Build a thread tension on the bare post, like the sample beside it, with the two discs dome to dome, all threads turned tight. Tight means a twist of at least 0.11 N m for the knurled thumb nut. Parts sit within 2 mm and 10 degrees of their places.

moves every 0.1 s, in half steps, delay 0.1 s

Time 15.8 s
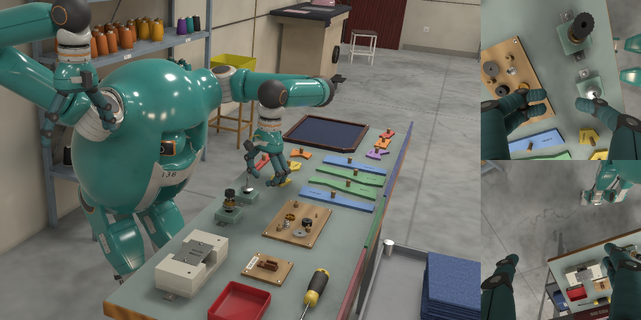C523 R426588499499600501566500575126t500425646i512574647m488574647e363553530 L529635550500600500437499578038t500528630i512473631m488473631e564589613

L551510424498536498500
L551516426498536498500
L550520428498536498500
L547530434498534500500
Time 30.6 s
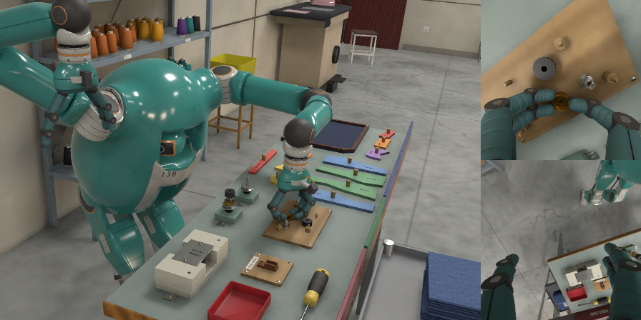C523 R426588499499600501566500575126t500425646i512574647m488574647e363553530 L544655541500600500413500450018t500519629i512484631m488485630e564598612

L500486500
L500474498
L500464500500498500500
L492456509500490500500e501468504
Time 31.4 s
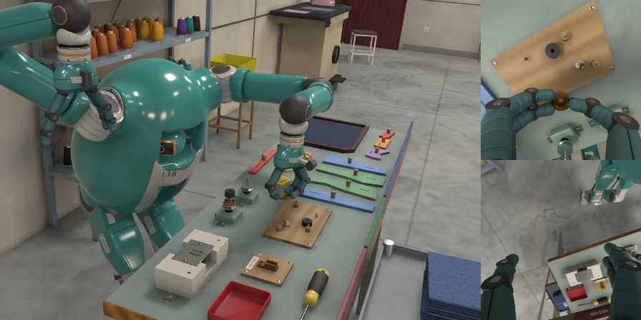C523 R426588499499600501566500575126t500425646i512574647m488574647e363553530 L538639547500600500424500435018t500519629i512484631m488485631e566589616

L447470553502466502500
L442480556502466502500
L444490559502466500500
L444498559502466500500
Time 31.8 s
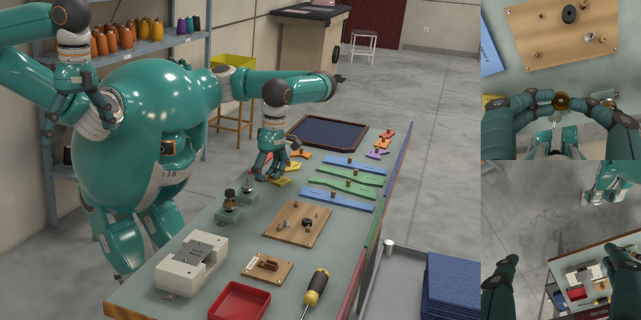C523 R426588499499600501566500575126t500425646i512574647m488574647e363553530 L526634559500600500443500418017t500519629i512484631m488485631e567586620

L447504553500468502500
L457510543500474502500i500505497m500505498
L472514529502482500500
L485516515502490500500
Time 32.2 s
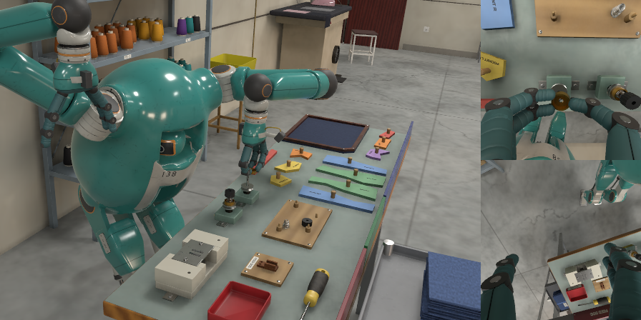C523 R426588499499600501566500575126t500425646i512574647m488574647e363553530 L517636568500600500460500409017t500519629i512484631m488485631e568585622

L495516505
L500510500
hold
hold
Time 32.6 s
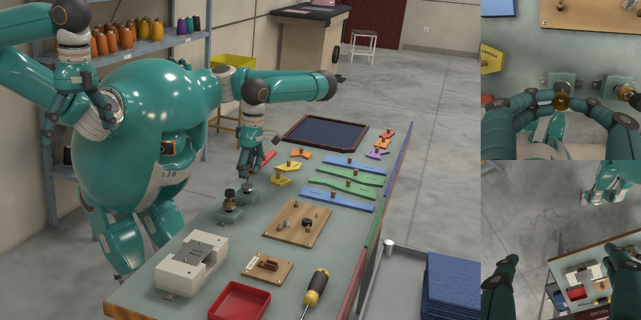C523 R426588499499600501566500575126t500425646i512574647m488574647e363553530 L517638569500600500461500408017t500519629i512484631m488485631e568586622

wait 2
L500502500
L498504500
L498508500
L500510498
L500512500
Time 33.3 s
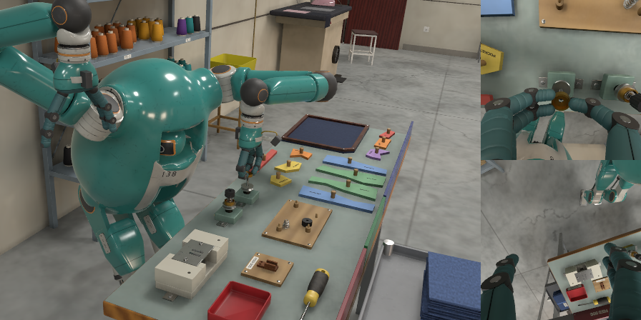C523 R426588499499600501566500575126t500425646i512574647m488574647e363553530 L516639569500600500461500408017t500519629i512484631m488485631e568587622

L500512500
L500512500
L500512500
L500512500
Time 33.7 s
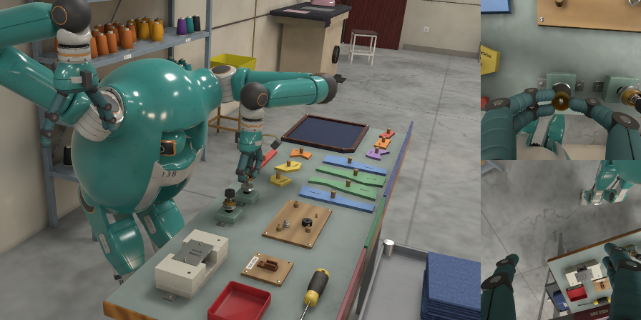C523 R426588499499600501566500575126t500425646i512574647m488574647e363553530 L516642569500600500461500408017t500519629i512484631m488485631e569589622

L500512500
L500512500
L500512500
L500510500t500496499i500506497m500505497e502498502
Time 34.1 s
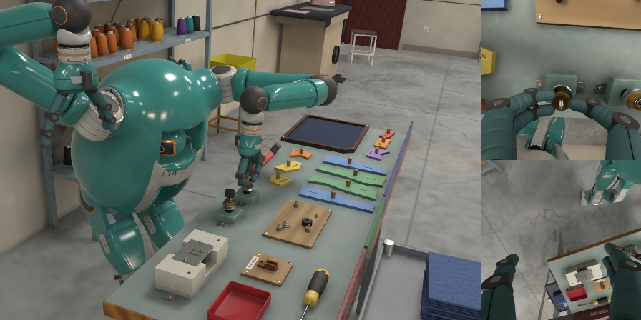C523 R426588499499600501566500575126t500425646i512574647m488574647e363553530 L516645569500600500461500408017t500519629i512484631m488485631e569590622

L500506500
L500504500
L500504500
hold
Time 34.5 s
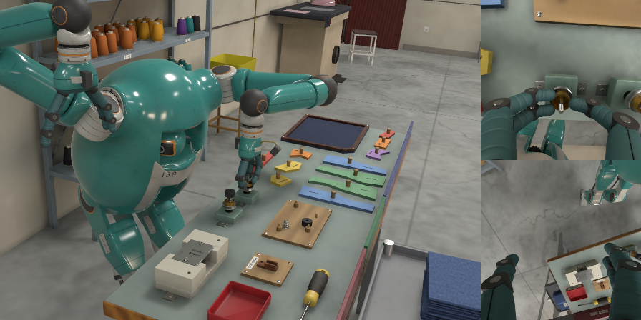C523 R426588499499600501566500575126t500425646i512574647m488574647e363553530 L516646569500600500461500408018t500520630i512485631m488485630e569590622

hold
L500502500500496500500t500497499i500504498m500503498
L500502500500494500500t500499500i500501500m500501500
L500502500500494500500t500501500i500499500m500499500
